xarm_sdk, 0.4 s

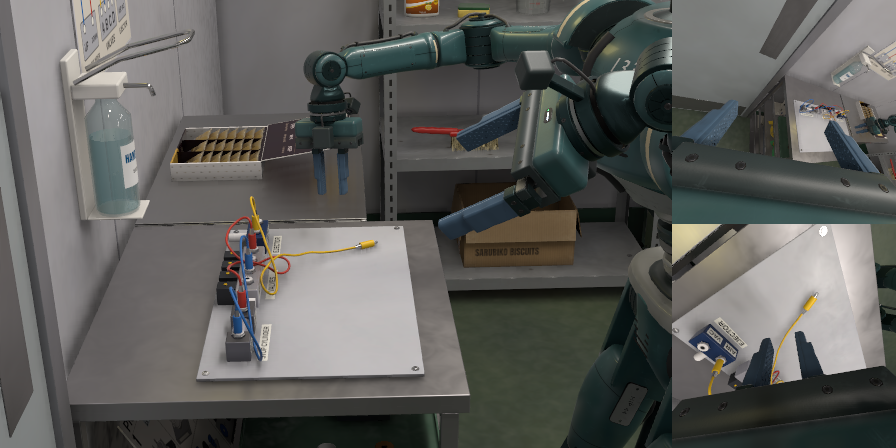R 479 -391 121, -3 16 -99, -94 33 8, 29. L 393 444 446, 73 -44 -53, -27 -89 37, 110. Base. Camera 554 1345 795, -4 -92 -39, -100 6 -3
right.set_servo_cartesian([478.7, -391.0, 120.8, 175.4, 8.0, -110.3])
right.set_gripper_position(220)
left.set_servo_cartesian([393.3, 443.8, 446.3, 145.1, -50.0, 11.0])
left.set_gripper_position(850)
base.move(0.0, 0.0, 0.0)

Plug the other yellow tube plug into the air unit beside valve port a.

right.set_servo_cartesian([460.8, -385.0, 114.3, 172.4, 9.4, -71.6])
left.set_servo_cartesian([393.5, 443.8, 446.4, 145.1, -50.1, 11.0])
base.move(-0.1, -0.2, 0.0)
